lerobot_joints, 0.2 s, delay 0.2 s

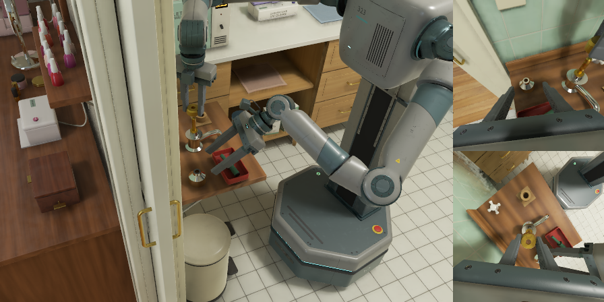R joints 89 30 -85 88 -91 95 -158, 671 -164 1022, 0 -1 -100, -58 82 0, 40. L joints 52 20 -64 110 -160 81 53, 690 -15 937, 69 -25 -68, -34 -94 1, 76. Torso joints 744. Camera 1184 730 1858, -42 -58 -70, -83 55 5
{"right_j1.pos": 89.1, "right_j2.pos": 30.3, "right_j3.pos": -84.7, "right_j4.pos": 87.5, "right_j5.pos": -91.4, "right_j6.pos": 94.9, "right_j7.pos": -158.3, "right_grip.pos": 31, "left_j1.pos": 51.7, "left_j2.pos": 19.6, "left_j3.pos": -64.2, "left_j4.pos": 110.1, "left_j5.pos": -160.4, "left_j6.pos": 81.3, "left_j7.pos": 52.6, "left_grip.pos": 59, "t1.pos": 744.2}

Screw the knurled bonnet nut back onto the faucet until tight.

{"right_j1.pos": 88.2, "right_j2.pos": 30.2, "right_j3.pos": -84.8, "right_j4.pos": 87.7, "right_j5.pos": -91.9, "right_j6.pos": 93.9, "right_j7.pos": -158.4, "right_grip.pos": 0, "left_j1.pos": 50.7, "left_j2.pos": 20.0, "left_j3.pos": -64.3, "left_j4.pos": 109.6, "left_j5.pos": -161.8, "left_j6.pos": 80.7, "left_j7.pos": 53.2, "left_grip.pos": 59, "t1.pos": 744.3}
